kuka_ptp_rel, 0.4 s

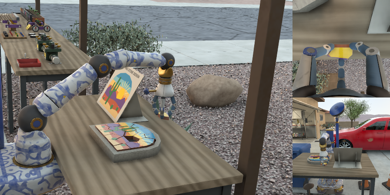R joints -8 50 -3 46 3 84 -52, 663 68 68, 0 0 -100, 54 84 0, 47, tips 0 -29 146, 28 16 146, -28 17 147. Torso joints 416. Base. Camera -183 -1535 709, 41 86 -30, 91 -41 6

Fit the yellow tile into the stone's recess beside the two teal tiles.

PTP_REL {A1 -1.91, A2 -5.51, A3 -5.96, A4 8.40, A5 3.51, A6 -2.34, A7 11.58}
GRIP(32.2)
